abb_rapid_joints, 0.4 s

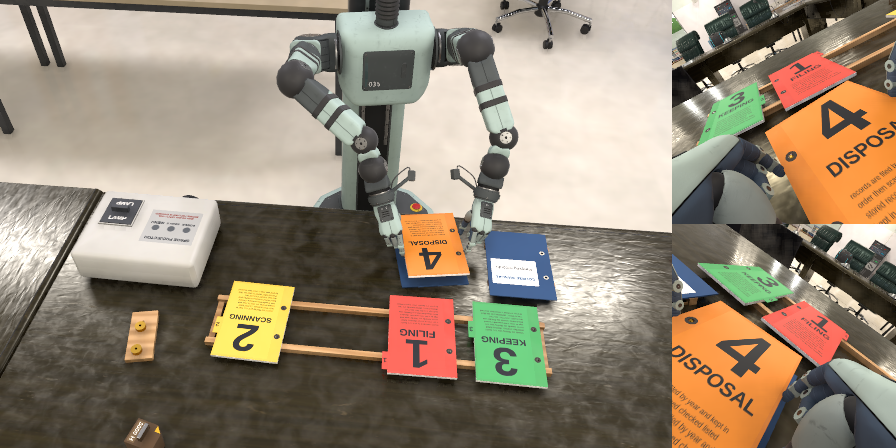R joints 112 15 52 85 33 8 -7, 615 -24 47, -1 33 -94, 100 -4 -2, 35, tips 8 7 105, 10 73 105, 5 37 61, -8 34 54. L joints 124 -9 -17 89 -34 6 22, 618 129 44, -1 -38 -92, -100 1 1, 35, tips 8 -8 105, 10 -74 105, 5 -37 61, -8 -34 55. Torso joints 593. Base. Camera 1658 -276 1170, -71 6 -71, 8 100 0
T_ROB_R: MoveAbsJ [111.6,14.6,51.8,85.2,33.4,7.9,-7.3], vmax, fine, tool0;
T_ROB_R: g_MoveTo 35.2;
T_ROB_R: Set_thumb [8.0,7.0,104.7];
T_ROB_R: Set_index [10.2,72.7,105.2];
T_ROB_R: Set_middle [4.7,36.9,61.2];
T_ROB_R: Set_ring [-8.3,33.7,53.9];
T_ROB_L: MoveAbsJ [123.9,-9.2,-16.6,88.5,-33.7,6.1,21.9], vmax, fine, tool0;
T_ROB_L: g_MoveTo 34.7;
T_ROB_L: Set_thumb [8.1,-8.0,104.5];
T_ROB_L: Set_index [10.2,-73.8,104.5];
T_ROB_L: Set_middle [5.0,-36.9,61.1];
T_ROB_L: Set_ring [-8.4,-33.7,54.5];
Set_torso [593.1];
Set_base [0.0,0.0,0.0];

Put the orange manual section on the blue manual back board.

T_ROB_R: MoveAbsJ [111.4,14.5,52.0,85.6,32.2,7.8,-7.7], vmax, fine, tool0;
T_ROB_R: g_MoveTo 33.2;
T_ROB_R: Set_thumb [12.6,7.7,105.1];
T_ROB_R: Set_index [12.4,68.9,105.7];
T_ROB_R: Set_middle [4.7,36.9,61.1];
T_ROB_R: Set_ring [-8.3,33.8,53.8];
T_ROB_L: MoveAbsJ [123.7,-9.6,-16.0,88.7,-34.4,6.5,21.7], vmax, fine, tool0;
T_ROB_L: g_MoveTo 32.6;
T_ROB_L: Set_thumb [12.4,-9.1,104.3];
T_ROB_L: Set_index [12.0,-70.3,105.1];
T_ROB_L: Set_middle [5.0,-36.9,61.0];
T_ROB_L: Set_ring [-8.4,-33.7,54.4];
Set_base [0.2,-0.2,0.0];
